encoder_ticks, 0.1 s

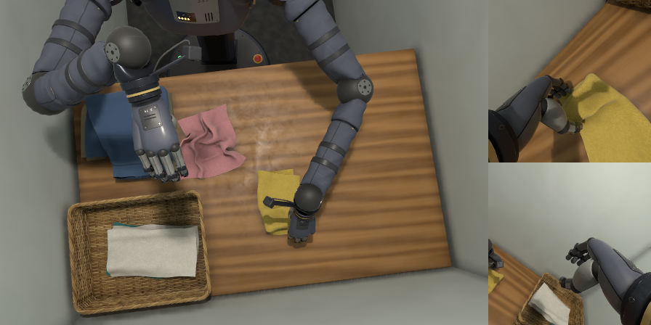R joints 99 16 -50 105 46 -99 53, 537 7 482, 47 14 -87, 83 25 50, 40, tips 15 19 124, 21 74 126, 4 74 126, -12 75 122, -27 76 109. L joints 69 40 -68 71 59 -68 30, 672 288 46, -17 0 -98, -98 -1 17, 69, tips 15 -5 124, 21 -89 125, 4 -89 125, -12 -90 121, -28 -91 109. Torso joints 641. Base. Camera 604 134 1169, -10 0 -100, -2 100 0
3176,2234,1479,3241,2576,926,2650,40,15,19,124,21,74,126,4,74,126,-12,75,122,-27,76,109,2829,2508,1275,2853,2720,1273,2388,69,15,-5,124,21,-89,125,4,-89,125,-12,-90,121,-28,-91,109,641,0,0,2048

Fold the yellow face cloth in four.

3176,2234,1478,3241,2576,927,2649,40,15,19,125,21,74,126,4,75,126,-12,75,122,-27,76,109,2820,2495,1273,2826,2722,1278,2382,69,15,-5,124,21,-89,125,4,-89,125,-12,-90,121,-28,-91,109,641,0,0,2048
